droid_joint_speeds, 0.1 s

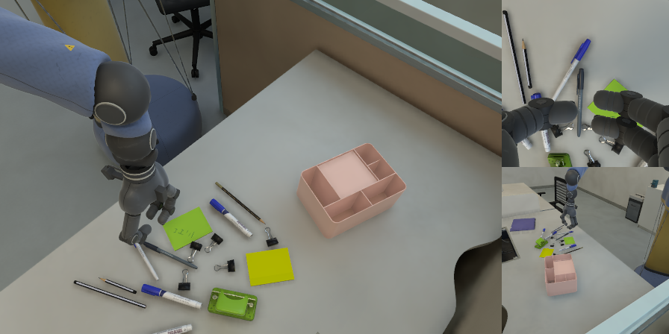R joints 5 99 -29 99 -69 -5 23, 476 -851 90, -4 -17 -99, 26 95 -17, 16, tips 0 -20 158, 15 18 160, -15 18 160. Torso joints 698. Camera 735 -1124 817, -9 53 -84, 98 17 1

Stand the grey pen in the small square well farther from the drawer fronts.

[-0.01, 0.01, -0.05, -0.02, 0.06, 0.01, -0.02, 0.90, 0.000, 0.000, 0.000, 0.000, 0.000, 0.000, 0.000, 0.000, 0.000, 0.000]
